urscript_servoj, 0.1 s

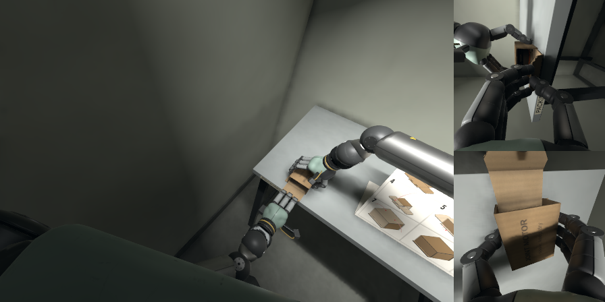R joints 72 42 -90 87 -60 -6 66, 586 -170 36, 14 28 -95, 40 86 32, 85, tips 0 -54 144, 23 49 146, 0 49 146, -23 49 146. L joints -6 6 -58 94 32 -6 2, 479 -118 31, 89 -42 -19, -17 7 -98, 0, tips 0 8 144, 23 -1 142, 0 -7 146, -23 -1 142. Torso joints 786. Base. Camera 124 21 687, 60 18 -78, 28 -96 0
servoj([1.2652, 0.7248, -1.5738, 1.5191, -1.0430, -0.1021, 1.1570]) # right
rq_move(83) # right
set_thumb([0.000, -0.054, 0.144]) # right
set_index([0.023, 0.049, 0.146]) # right
set_middle([0.000, 0.049, 0.146]) # right
set_ring([-0.023, 0.049, 0.146]) # right
servoj([-0.0972, 0.1112, -1.0037, 1.6404, 0.5663, -0.1123, 0.0293]) # left
rq_move(255) # left
set_thumb([0.000, 0.008, 0.144]) # left
set_index([0.023, -0.001, 0.142]) # left
set_middle([0.000, -0.007, 0.146]) # left
set_ring([-0.023, -0.001, 0.142]) # left
set_torso([0.786])
set_base([0.000, 0.000, 0.0000])

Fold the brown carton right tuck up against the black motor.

servoj([1.2548, 0.7263, -1.5775, 1.5259, -1.0343, -0.1021, 1.1532]) # right
rq_move(112) # right
set_thumb([0.000, -0.021, 0.141]) # right
set_index([0.023, 0.033, 0.146]) # right
set_middle([0.000, 0.032, 0.146]) # right
set_ring([-0.023, 0.032, 0.146]) # right
servoj([-0.0709, 0.0857, -0.9850, 1.6743, 0.5502, -0.2571, 0.0016]) # left
set_thumb([0.000, 0.007, 0.143]) # left
set_index([0.023, -0.002, 0.143]) # left
set_middle([0.000, -0.006, 0.145]) # left
set_ring([-0.023, -0.001, 0.143]) # left
set_base([0.000, 0.000, 0.0001])
